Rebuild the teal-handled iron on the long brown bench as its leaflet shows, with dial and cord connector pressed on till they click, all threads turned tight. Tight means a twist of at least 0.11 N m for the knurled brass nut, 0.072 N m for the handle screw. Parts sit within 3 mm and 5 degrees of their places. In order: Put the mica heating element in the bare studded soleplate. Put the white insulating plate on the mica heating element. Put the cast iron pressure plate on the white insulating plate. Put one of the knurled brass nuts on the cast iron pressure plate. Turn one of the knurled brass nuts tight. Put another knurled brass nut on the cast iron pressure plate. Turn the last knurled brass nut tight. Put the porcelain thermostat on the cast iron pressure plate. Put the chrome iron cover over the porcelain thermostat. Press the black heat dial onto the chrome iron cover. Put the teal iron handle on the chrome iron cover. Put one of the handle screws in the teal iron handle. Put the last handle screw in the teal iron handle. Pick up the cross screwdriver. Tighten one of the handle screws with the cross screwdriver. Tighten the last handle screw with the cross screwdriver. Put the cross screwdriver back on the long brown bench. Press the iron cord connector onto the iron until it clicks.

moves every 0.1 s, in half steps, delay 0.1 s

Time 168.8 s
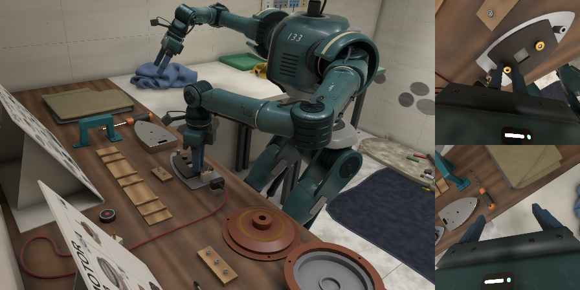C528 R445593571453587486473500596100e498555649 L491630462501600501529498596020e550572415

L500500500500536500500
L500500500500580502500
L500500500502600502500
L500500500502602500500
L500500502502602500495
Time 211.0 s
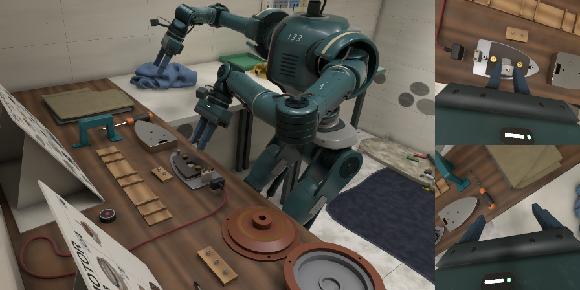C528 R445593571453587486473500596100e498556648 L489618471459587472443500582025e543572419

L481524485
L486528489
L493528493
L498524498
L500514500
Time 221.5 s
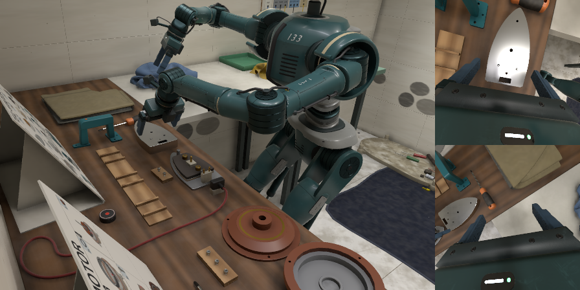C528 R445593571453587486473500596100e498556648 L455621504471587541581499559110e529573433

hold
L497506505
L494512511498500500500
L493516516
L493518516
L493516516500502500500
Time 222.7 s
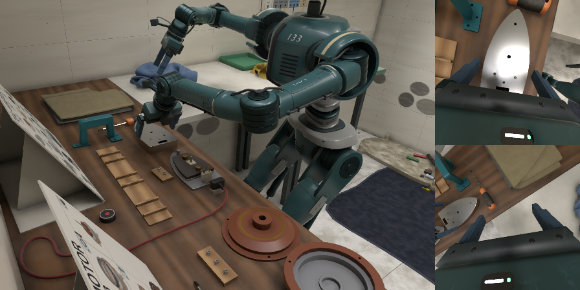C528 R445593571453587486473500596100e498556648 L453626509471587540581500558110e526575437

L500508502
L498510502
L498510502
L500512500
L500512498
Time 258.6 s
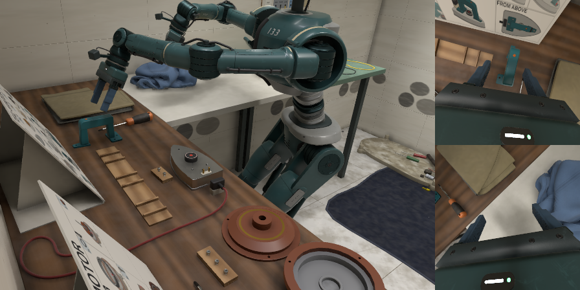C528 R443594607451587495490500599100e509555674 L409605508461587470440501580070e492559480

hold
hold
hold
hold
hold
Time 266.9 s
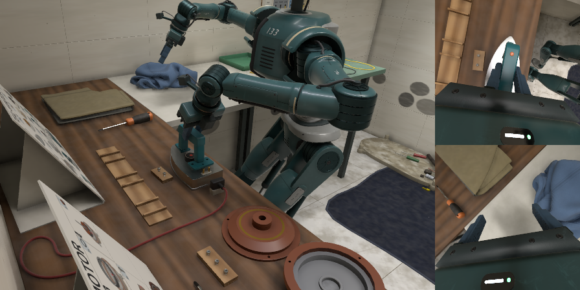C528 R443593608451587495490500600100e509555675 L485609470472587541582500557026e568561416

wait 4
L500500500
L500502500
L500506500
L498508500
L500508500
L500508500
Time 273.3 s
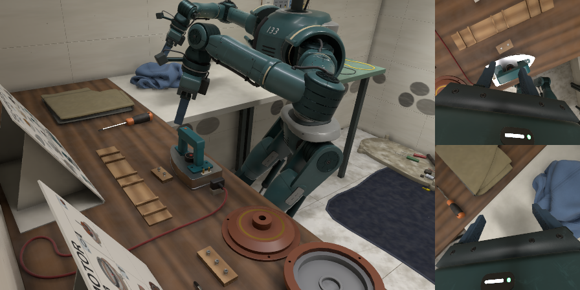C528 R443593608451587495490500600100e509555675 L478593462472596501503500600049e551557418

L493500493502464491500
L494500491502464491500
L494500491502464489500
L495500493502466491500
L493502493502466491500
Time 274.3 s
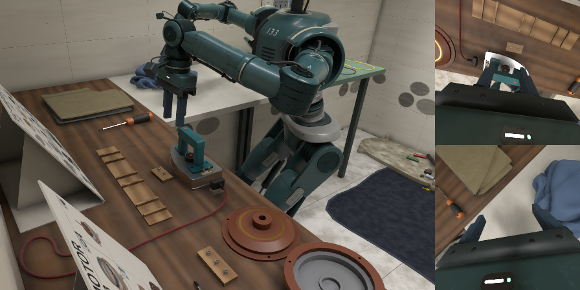C528 R444593608451587495490500600100e509556674 L474593458493600494437500577049e539557422

L493522493507464496500
L493530495507464496500
L493536495509464496500
L493536495509464496500
L495538493507464496500
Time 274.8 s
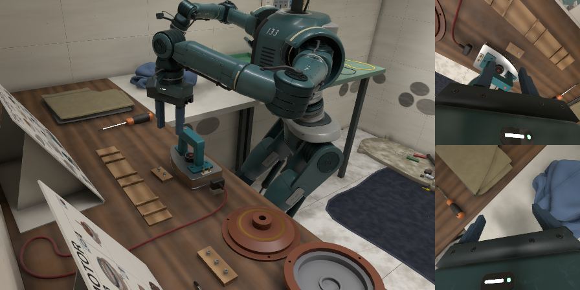C528 R443593608451587495490500600100e509556675 L472600456499600500414499551049e538559422

L493538495507464496500
L493538495510466498500e502508500
L491538496510466498500e502508500
L491538496508466498500e500508500
L493536497506470497500
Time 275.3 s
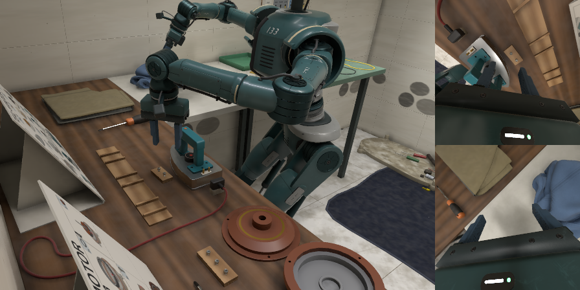C528 R443593608451587495490500600100e509555675 L470610455501600509402499520049e539562422

L493530495506476499500
L495524497504484499500
L497516496502492500500
L498508498
hold
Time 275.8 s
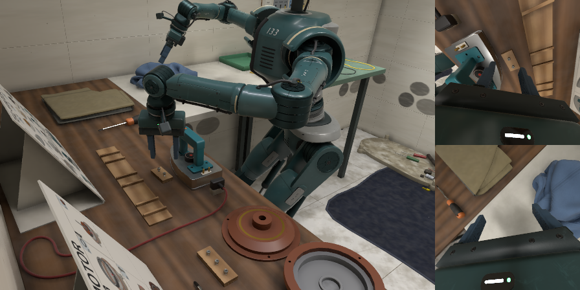C528 R443593608451587495490500600100e509555675 L468618454501599513400501501049e539565422

L498500500500500500500
hold
L500500500
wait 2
L500502502500500500470
hold
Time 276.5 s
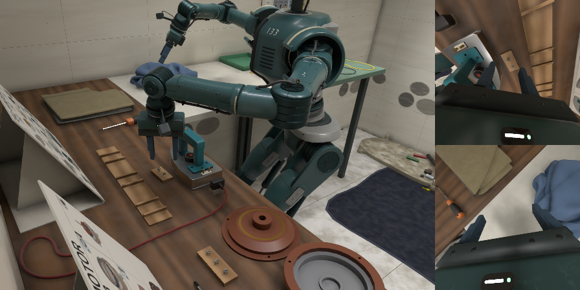C528 R443593608451587495490500600100e509555675 L468618454501599513400500500049e539565422

L498506502
L499508504
L499510504
L499512504
L499516504
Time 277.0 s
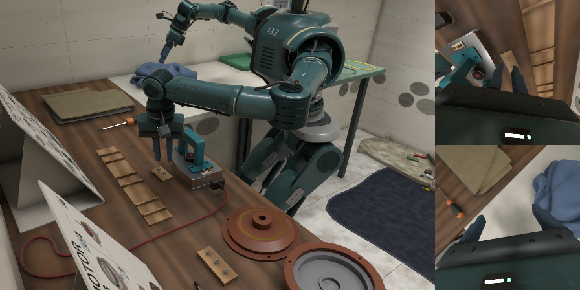C528 R443593608451587495490500600100e509555675 L468620455500599513400500500019e538565422

L498520502500500502500
L498522502
L500526502
L500530502
L500532500
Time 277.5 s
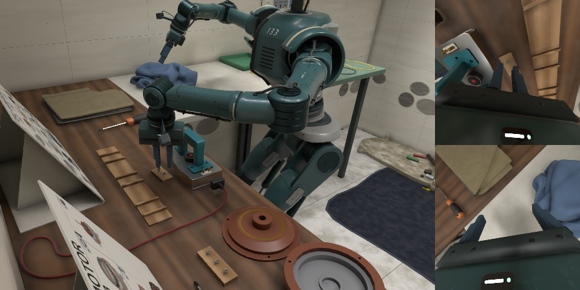C528 R443593608451587495490500600100e509555675 L467626456500599514400500500019e538567423

L500528498
L500524500
L500516500
L498510500
L500506500
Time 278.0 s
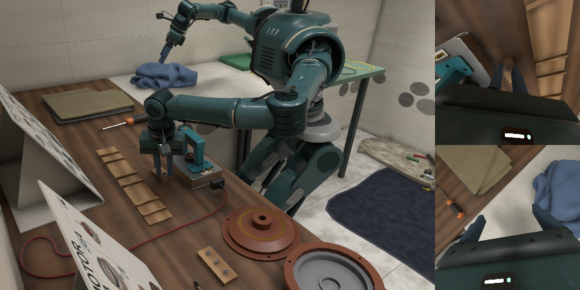C528 R443593608451587495490500600100e509555675 L467632456500599514400500500019e538570423

hold
hold
L500500500500500500487
hold
hold
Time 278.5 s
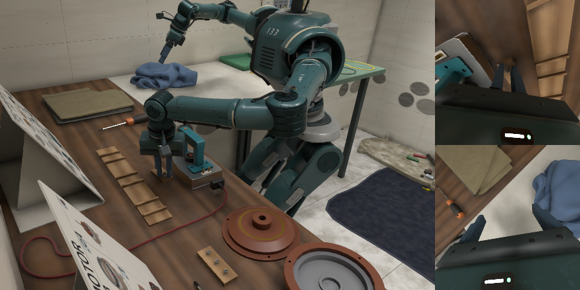C528 R443593608451587495490500600100e509555675 L467633456500599514400500500011e538570423

hold
hold
L500500500500500500497
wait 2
L500496500
L500490500
L500486500
L500484500
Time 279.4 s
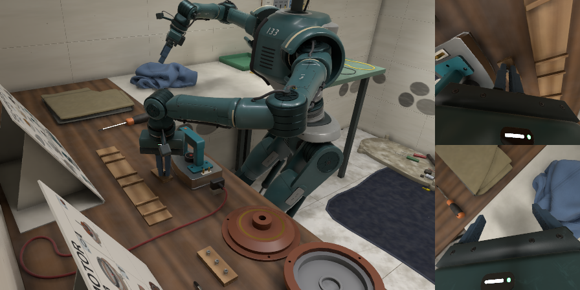C528 R443593608451587495490500600100e509555675 L467631456500599514400500500008e538570423

L500486500
L500490500
L500494500
hold
hold
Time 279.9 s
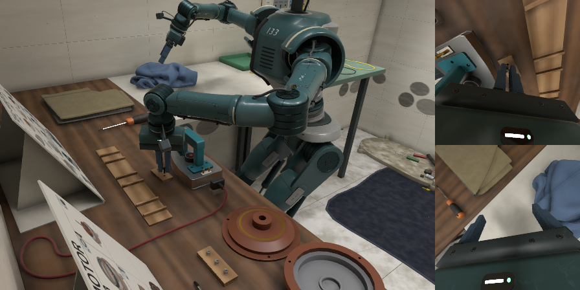C528 R443593608451587495490500600100e509555675 L467629456500599514400500500008e538569423

hold
L500492500
L500482500
L500464500
L500446500
L498424500
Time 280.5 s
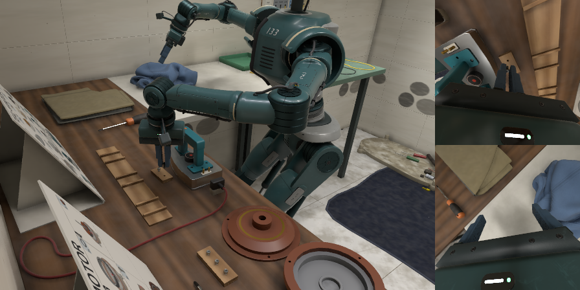C528 R443593608451587495490500600100e509555675 L467623456500599514400500500008e538567423

L500410500
L500400502
L500398502502502500500
L499414504502508500500e487466507
L502432508500514498500
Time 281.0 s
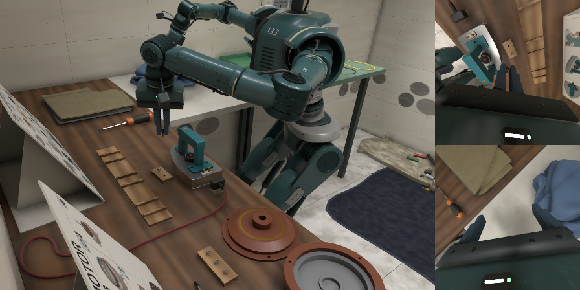C528 R443593608451587495490500600100e509555675 L467598456499599514400499502008e537560423

L502456512500522498500
L503476514500530500500
L503490516500534500500
L503498518500536500500
L503500518500538500500
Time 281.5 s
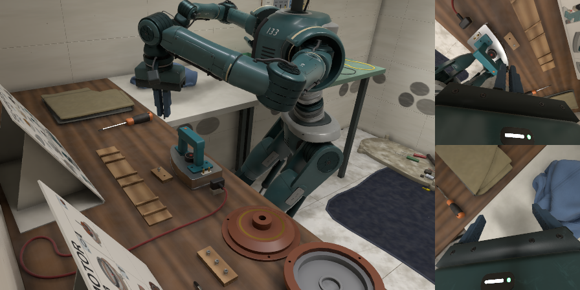C528 R443593608451587495490500600100e509555675 L468589459503599513404500527008e533556424

L502500518502538500500
L502500518502538500500
L503502516500538500500
L503500518500538500500e491492506
L503500518500538500500e493482505
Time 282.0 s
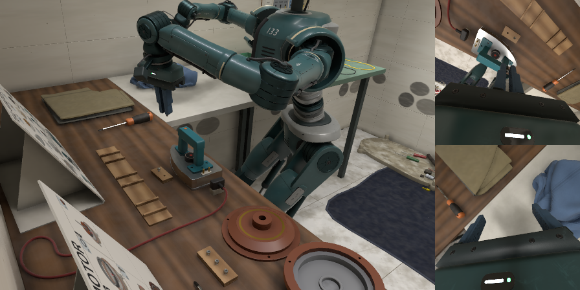C528 R443593608451587495490500600100e509555675 L469589464508599512417500556008e530556426

L503498516500536500500e493484505
L503500516500538500500e491492506
L503500518500538500500e493488505
L503500518500538500500e489484508
L503500516500538500500e489488508
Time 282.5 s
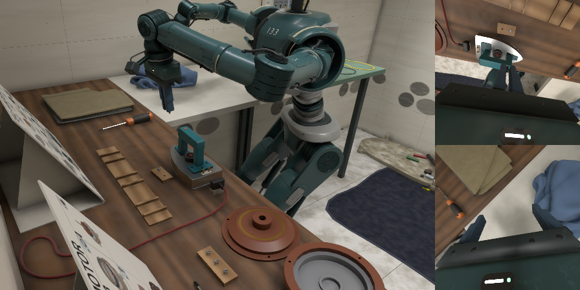C528 R443593608451587495490500600100e509555675 L470589468511599508442500582008e528552428

L501500516500538500500e487496509
L501500516500538500500e491486508
L503500516500536500500e493482507
L503498516500536500500e491488508
L502500518502538500500
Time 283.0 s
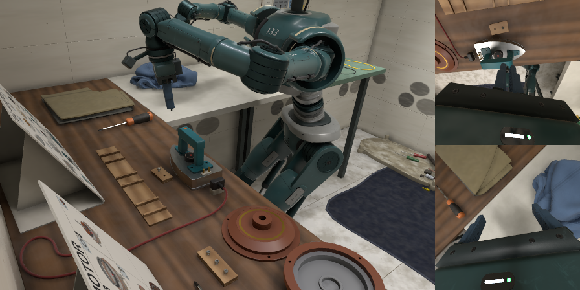C528 R444593608451587495490500600100e509555675 L471589473514599503478500598008e525549430

L501500516500538500500
L501500516500538500500e495482507
L503500518500538500500e497478507
L502498518500536502500
L501500516500538500500
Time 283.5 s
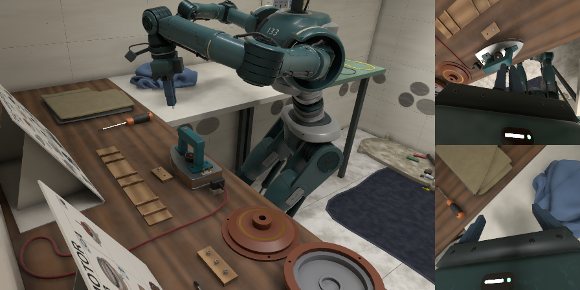C528 R443593608451587495490500600100e509555675 L471589477514599499511500599008e523546432

L501500514500538500500
L501500516500538500500e494484509
L502500518500536500500e496478509
L503500516500536500500
L501500516502538500500
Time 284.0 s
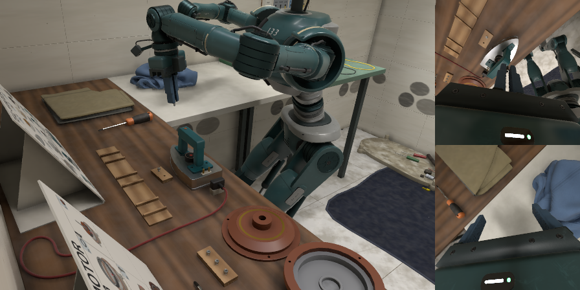C528 R443593608451587495490500600100e509555675 L472589482512599493548500588008e520543435

L501500516502538500500
L501502516500538500500
L501508516500536500500
L501516514500530500500
L500536512500524500500
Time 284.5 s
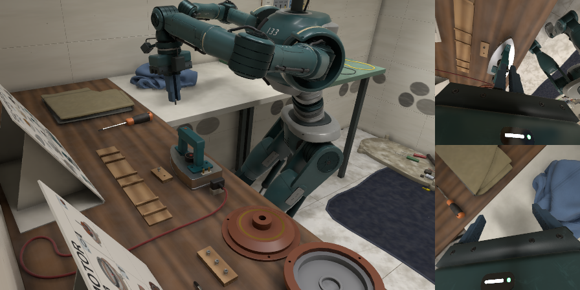C528 R443593608451587495490500600100e509555675 L472591486510599490575499566008e518543437

L500560508500518500500
L500580502
L500590500500502500500
L500582500e494528501
L500564500
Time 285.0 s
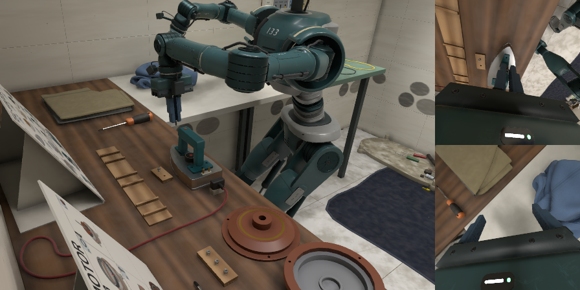C528 R443593608451587495490500600100e509555675 L472607488509599489582499558008e516551437

L500538500
L500520500
L500508500
hold
hold
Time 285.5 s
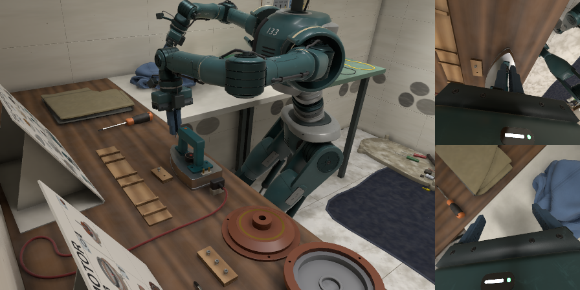C528 R443593608451587495490500600100e509555675 L472617488509599489582499558008e516554437

L501504496498502500500
L504508491
L506514489
L506516489
L504518491
L502516491
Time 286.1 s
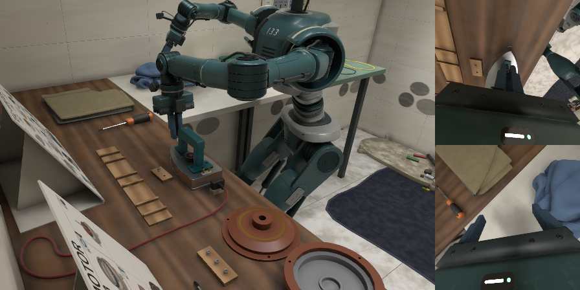C528 R443593608451587495490500600100e509555675 L473620486508599488582500557008e517556435

L503512493
L502506498
hold
hold
L500502500
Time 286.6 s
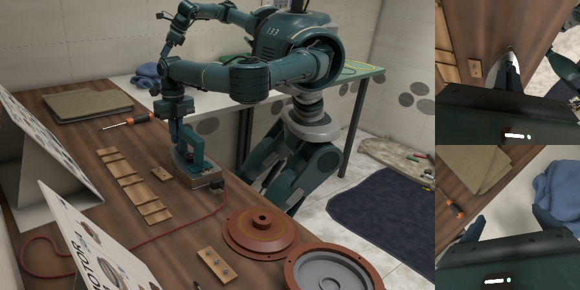C528 R443593608451587495490500600100e509555675 L474622485508599489582500557008e518557435

hold
L500500500
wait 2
L500502500
L502504502
L502506502
